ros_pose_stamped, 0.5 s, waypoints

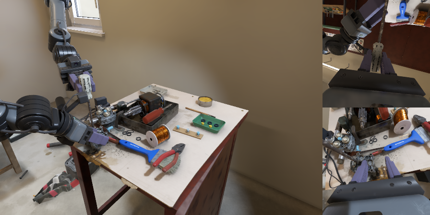R 304 56 57, 5 72 -70, 100 -8 -2, 50. L 252 77 202, 92 -30 -26, 32 95 0, 28. Base. Camera 768 -255 440, -51 72 -47, 81 59 1
right_pose: {position: {x: 0.3037, y: 0.0558, z: 0.0572}, orientation: {x: -0.680, y: -0.622, z: -0.282, w: 0.269}}
right_gripper: {position: 0.0503}
left_pose: {position: {x: 0.2524, y: 0.0770, z: 0.2015}, orientation: {x: 0.126, y: 0.783, z: -0.097, w: 0.601}}
left_gripper: {position: 0.0278}
base: {forward: 0.0000, left: 0.0000, turn_left: 0.000}

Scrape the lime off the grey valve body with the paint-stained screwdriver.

right_pose: {position: {x: 0.3032, y: 0.0545, z: 0.0506}, orientation: {x: -0.681, y: -0.624, z: -0.281, w: 0.259}}
right_gripper: {position: 0.0500}
left_pose: {position: {x: 0.2549, y: 0.0808, z: 0.2070}, orientation: {x: 0.127, y: 0.783, z: -0.096, w: 0.601}}
left_gripper: {position: 0.0000}
base: {forward: -0.0002, left: -0.0005, turn_left: 0.000}
